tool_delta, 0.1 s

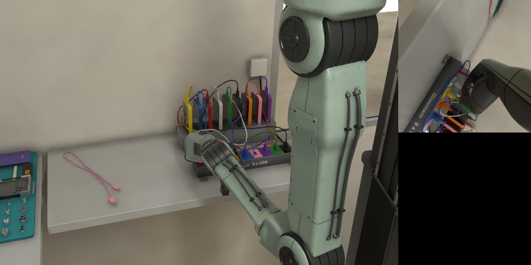R 43 684 1192, 47 30 83, -88 15 44, 0, tips 22 50 129, 25 63 131, 8 54 75, -14 52 67. Camera 1612, 0 47 88, 100 1 0

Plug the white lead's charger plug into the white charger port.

R502501501500500500500t506529478i507472477m500500499r500501500
